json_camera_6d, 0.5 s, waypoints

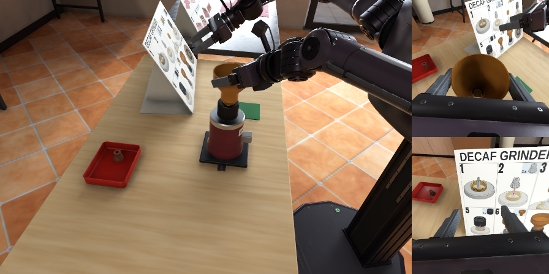R -35 -304 956, -82 49 29, -13 -66 74, 76. L 65 -157 747, -57 -3 82, 75 -43 51, 94. Base. Camera 641, 2 -75 -67
{"right": {"position": [-0.035, -0.304, 0.956], "rotation": [-0.553, -0.574, -0.605, -0.126, -0.660, 0.741], "gripper": 0.076}, "left": {"position": [0.065, -0.157, 0.747], "rotation": [-0.340, -0.902, -0.266, 0.746, -0.431, 0.508], "gripper": 0.094}, "base": [0.000, 0.000, 0.000]}

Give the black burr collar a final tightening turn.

{"right": {"position": [-0.035, -0.304, 0.955], "rotation": [-0.553, -0.573, -0.605, -0.126, -0.660, 0.741], "gripper": 0.076}, "left": {"position": [0.063, -0.154, 0.750], "rotation": [-0.338, -0.905, -0.258, 0.755, -0.424, 0.499], "gripper": 0.088}, "base": [0.000, 0.000, 0.000]}
